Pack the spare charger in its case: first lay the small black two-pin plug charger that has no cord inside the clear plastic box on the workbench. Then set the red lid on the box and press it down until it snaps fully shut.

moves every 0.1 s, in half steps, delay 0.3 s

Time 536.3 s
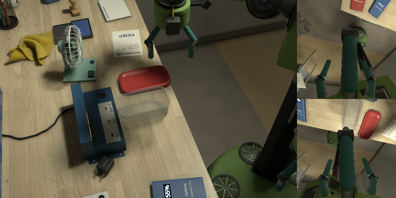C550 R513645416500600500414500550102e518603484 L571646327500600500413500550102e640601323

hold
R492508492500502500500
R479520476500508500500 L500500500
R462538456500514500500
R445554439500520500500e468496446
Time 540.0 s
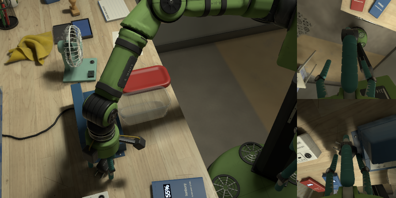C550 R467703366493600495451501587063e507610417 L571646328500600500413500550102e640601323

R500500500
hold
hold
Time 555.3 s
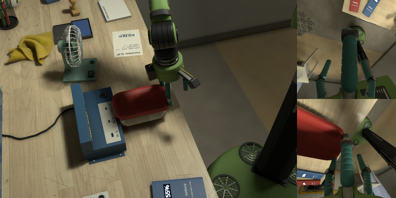C550 R516692421514599504523493597069e508594475 L571613327500600500413500550102e640569323

R490458498499500502500
R473450493498500504500
R444458483496500509500
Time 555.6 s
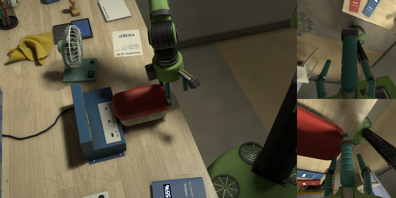C550 R516691421514599504523493597069e508594475 L571613327500600500413500550102e640569323

R411474474496502516500
R392492468494502519460
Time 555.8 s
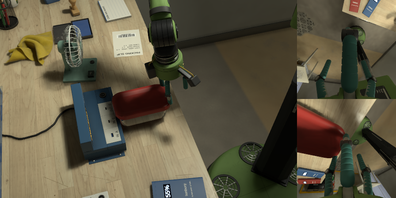C550 R516689421514599504523493597069e508591475 L571613327500600500413500550102e640569323

R392508468494502519460
R411518474496500516460
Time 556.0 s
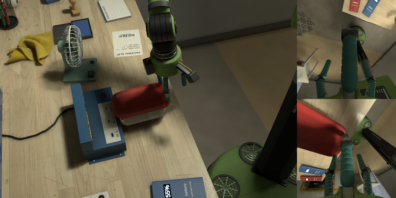C550 R513685420512599503523494597069e508588475 L571613327500600500413500550102e640569323

R439528481498500510477
R466532488
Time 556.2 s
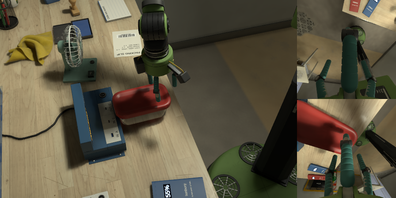C550 R505683417507600502523497597066e508589475 L571613327500600500413500550102e640569323

R484532496
R494528500
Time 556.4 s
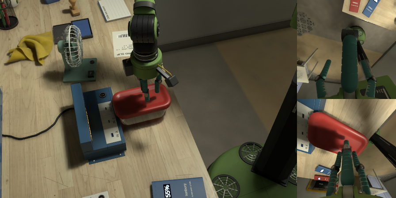C550 R496685415503600500524499597026e508593475 L571614327500600500413500550102e640569323

R497526501
R500524500
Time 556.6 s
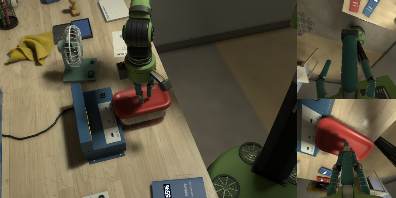C550 R493687414501600500524500597025e508598474 L571613327500600500413500550102e640569323

R500526500
R500528500
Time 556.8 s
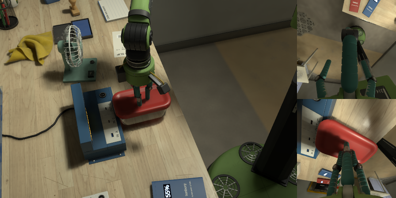C550 R492689414501600500524500597025e508601474 L571613327500600500413500550102e640569323

hold
hold
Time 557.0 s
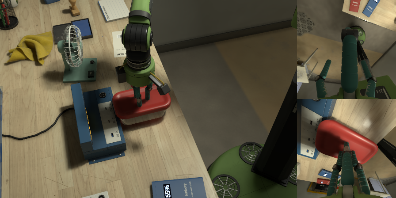C550 R492689414500600500524500597025e508601474 L572613328500600500413500550102e640569323

hold
R500500500
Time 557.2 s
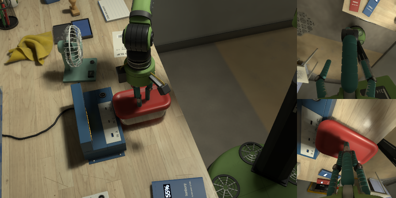C550 R492690414499600500524500597025e508602474 L572613328499600500413500550102e640569323

R500470500
R498430504
R494392508
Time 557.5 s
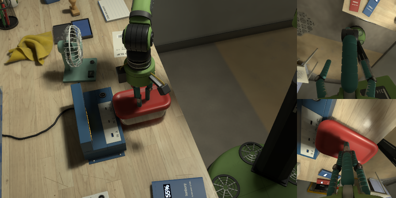C550 R492690414499600500524500597025e508602474 L572613328499600500413500550102e640569323

R489376526
R482380544500500500538
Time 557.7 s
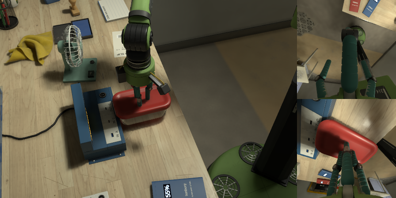C550 R492688414500600500524500597025e508601474 L571614327500600500413500550102e640569323

R465398564
R454420576500500500540
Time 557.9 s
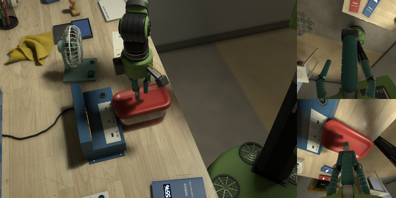C550 R491679414500600500524500597025e508593475 L570614327500600500413500550102e640569323

R452442575500500500540
R459458568500500500532
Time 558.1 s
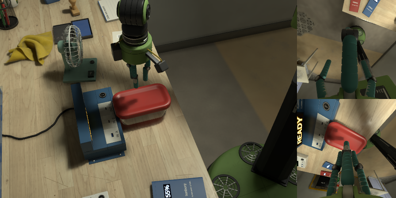C550 R490670418500600500524500597038e509582476 L571613328500600500413500550102e640569323

R475472546
hold
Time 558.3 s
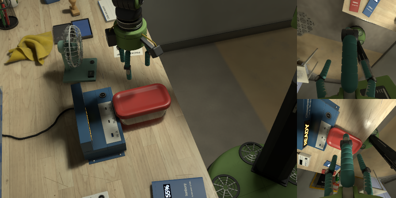C550 R486663424500600500523500597073e513573477 L571613327500600500413500550102e640569323

hold
hold
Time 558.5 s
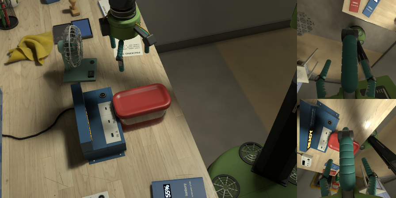C550 R483660429500600500523500597101e516567479 L571613327500600500413500550102e640569323

hold
hold
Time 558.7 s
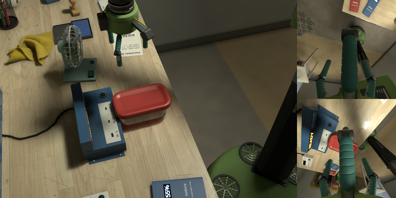C550 R482659431500600500523501597101e517566480 L571613328500600500413500550102e640569323

hold
hold
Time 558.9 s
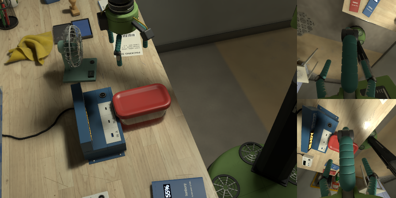C550 R482659431500600500523500597101e517566480 L571613327500600500413500550102e640569323

hold
hold
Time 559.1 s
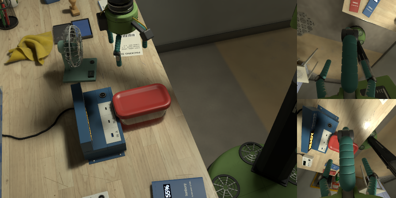C550 R482659431500600500523500597101e517566480 L571613327500600500413500550102e640569323

hold
hold
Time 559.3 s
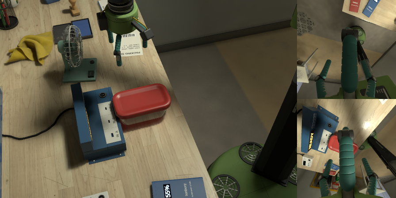C550 R482659431500600500523500597101e517566480 L571613328500600500413500550102e640569323

hold
hold
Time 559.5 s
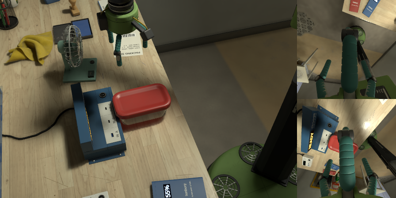C550 R482659431500600500523500597101e517566480 L571613327500600500413500550102e640569323

hold
hold
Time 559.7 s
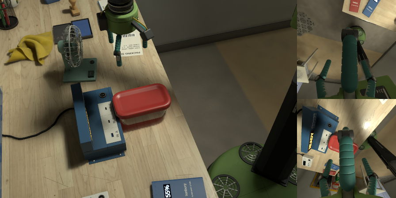C550 R482659431500600500523500597101e517566480 L571613327500600500413500550102e640569323

hold
hold
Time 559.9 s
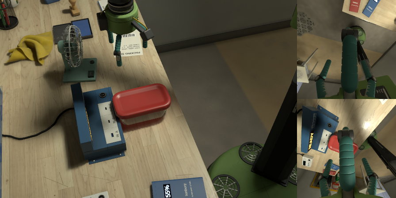C550 R482659431500600500523500597101e517566480 L571613327500600500413500550102e640569323

done
